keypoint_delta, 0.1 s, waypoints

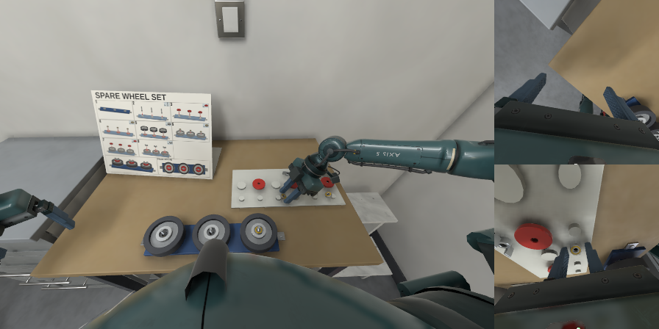R 129 458 318, -46 88 -9, 19 0 -98, 32. L -477 378 148, 0 100 -1, 84 0 54, 109. Base. Head -10 45. Camera 483, 0 70 71, 100 0 0

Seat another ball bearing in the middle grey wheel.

R499499500508502469496502531 L501500499500500502498500503 B499500500 E502500
